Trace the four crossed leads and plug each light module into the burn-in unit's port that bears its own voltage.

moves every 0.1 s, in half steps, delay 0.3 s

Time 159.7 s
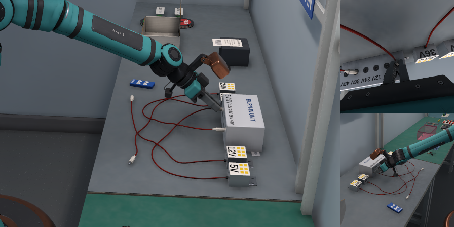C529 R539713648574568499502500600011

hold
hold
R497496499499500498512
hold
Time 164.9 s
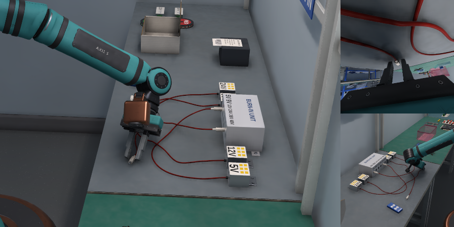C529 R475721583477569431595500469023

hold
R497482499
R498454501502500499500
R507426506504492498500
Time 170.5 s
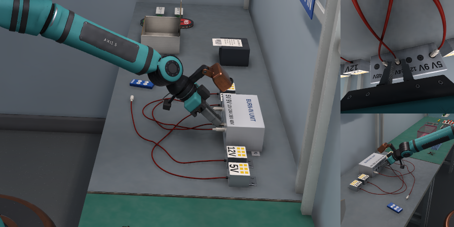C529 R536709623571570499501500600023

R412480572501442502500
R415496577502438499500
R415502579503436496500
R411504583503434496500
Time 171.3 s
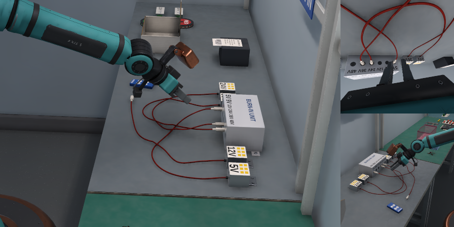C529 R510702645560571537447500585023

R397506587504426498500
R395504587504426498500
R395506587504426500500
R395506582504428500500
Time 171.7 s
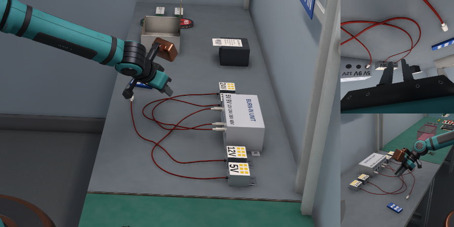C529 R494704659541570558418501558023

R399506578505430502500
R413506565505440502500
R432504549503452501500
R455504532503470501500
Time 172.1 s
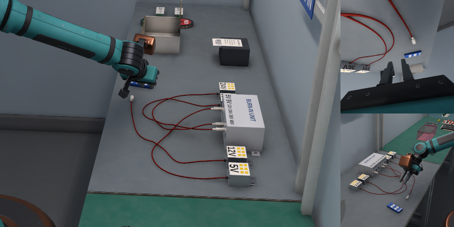C529 R478705673517569571402501522023

hold
hold
hold
hold
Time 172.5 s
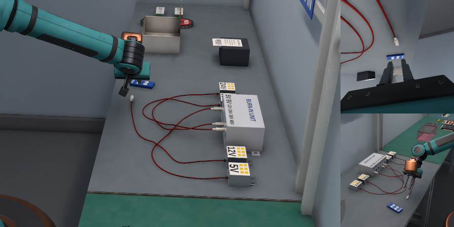C529 R470705679501568574400501501023

R495520494
R491542491498498501500
R490564489
R490570489
R494562492
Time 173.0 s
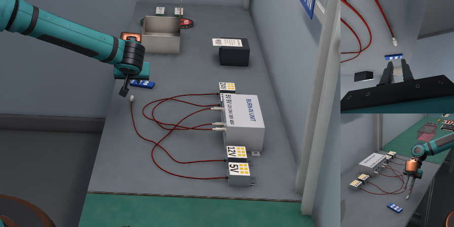C529 R469707679500568574400500501023

R495552494
hold
R497516499
R497504499
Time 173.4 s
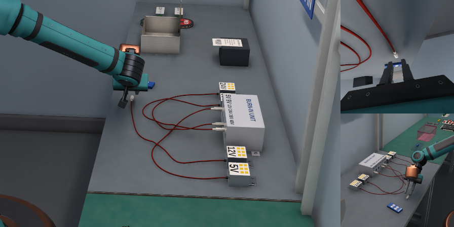C529 R468718678499568573400500500023

hold
hold
hold
R497496499500500500477
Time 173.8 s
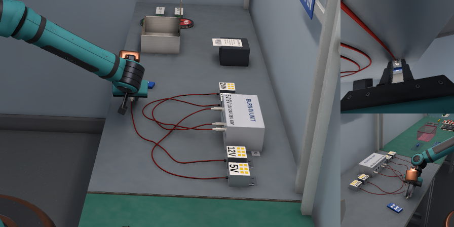C529 R468721678500568573400500500023

hold
hold
hold
R499482498
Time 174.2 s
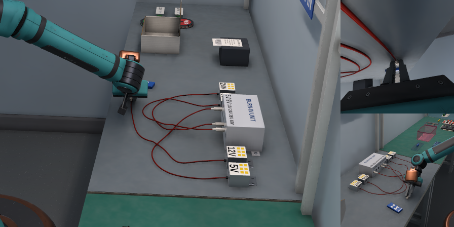C529 R468721678500568573400500500011

R499456498499500498500
R509426491497508499500
R527402478496522500500
R553406462494540501500
R577432447496556500500
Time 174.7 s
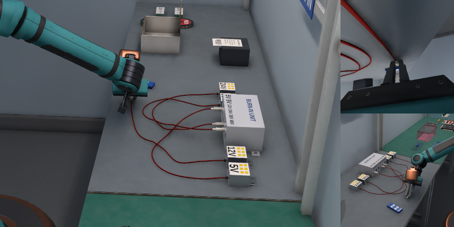C529 R469718678500568573400500500010

R592460437497568499500
R600484431499576498500
R605492427499578498500
R604496425499580498500
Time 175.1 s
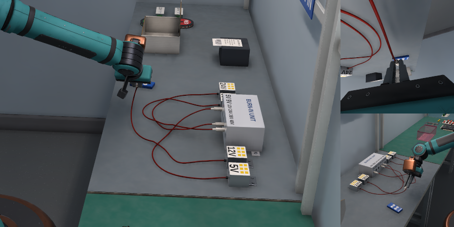C529 R477705672514571569402499521010

R603498423499578498500
R601498422499578498500
R593496426498574496500
R585496432500568496500
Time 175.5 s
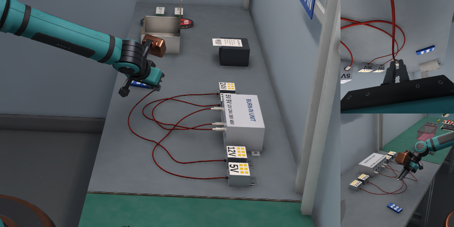C529 R493704660541571557419499559010

R577496438500562496500
R571498440499558498500
R568498442499556498500
R568498442499556498500
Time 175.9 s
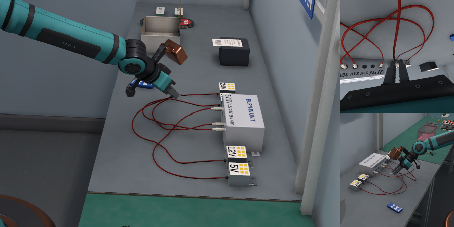C529 R508703649560571537448499586011

R574508441499556498500
R582524440500556496500
R578540450499546494500
R566550467498532492500
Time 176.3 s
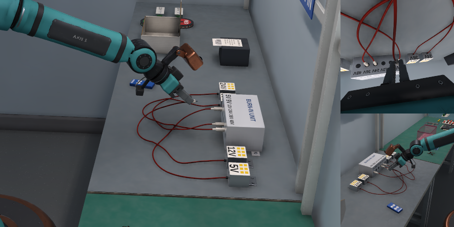C529 R519703639568571517476499597011

R543542484
R522526494
hold
hold
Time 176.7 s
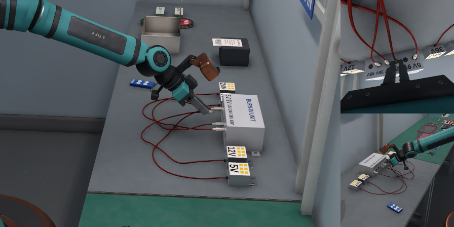C529 R531710632572569500500500600011

hold
R505500497
R513500499
R519500498
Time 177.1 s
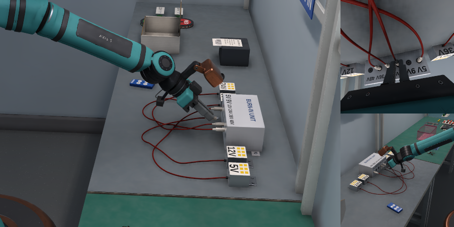C529 R533712632573568499501500600011

R523500498
R523498498
R524498500
R523496498
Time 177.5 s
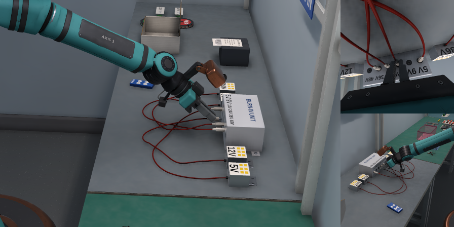C529 R536713631573568499502500600011

R526496499
R526496499
R522498499
hold
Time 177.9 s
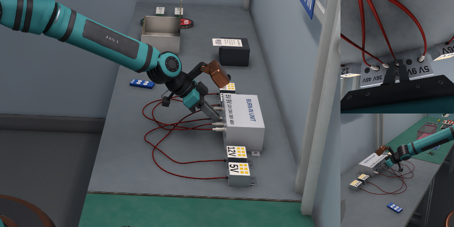C529 R538713632572569499501500600011

R517498499
R505498497
R496498497
R495498498
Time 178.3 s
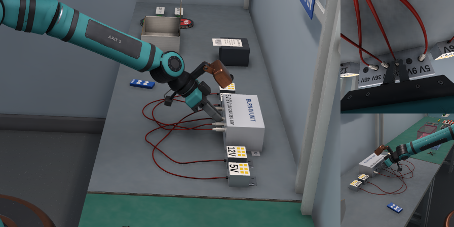C529 R539712632572570498502500600011

hold
hold
hold
R496498497500500500518
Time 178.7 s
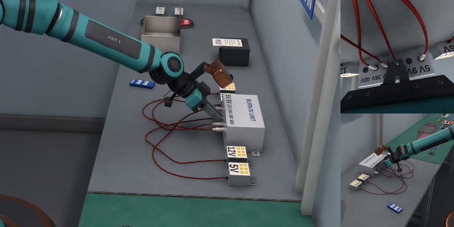C529 R539712632573568499501500600010

hold
hold
hold
R489484501
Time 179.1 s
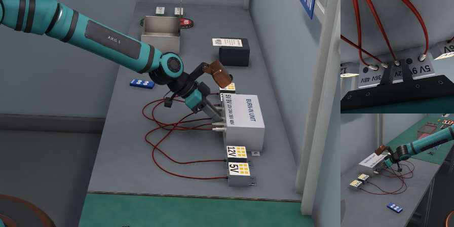C529 R539713631573568499501500600028

R473460499
R451430499501500502500
R427404499500500504500
R405394500501500506500
R386392502501500506500
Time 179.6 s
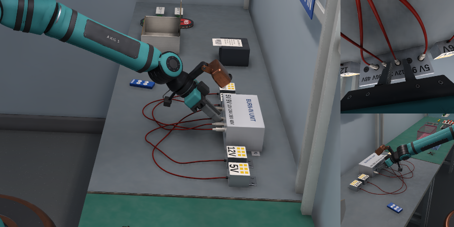C529 R537710631573568499501500600028

R385404500501500506500
R399420501
R428444501500500504500
R458468500
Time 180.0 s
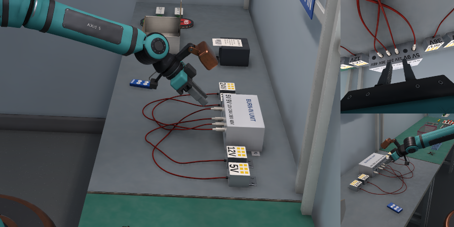C529 R523694632571570499501500600028

hold
hold
hold
hold
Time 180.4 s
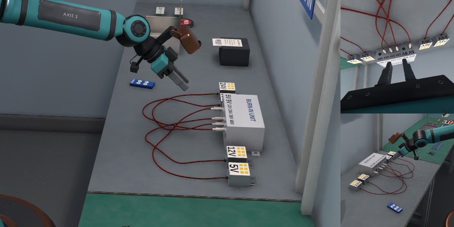C529 R512685632570572499501500600028

hold
hold
hold
hold
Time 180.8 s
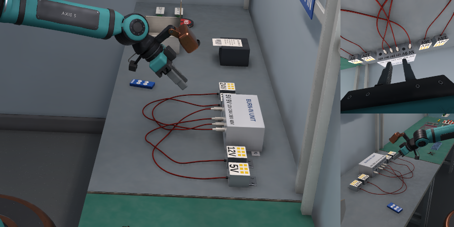C529 R511685632569572499501500600028

hold
hold
hold
hold
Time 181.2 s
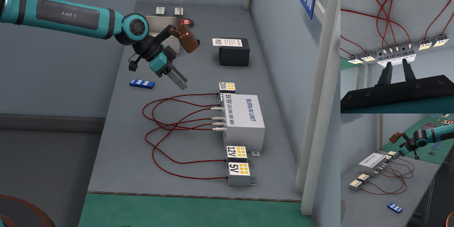C529 R511685632569572499501500600028

done
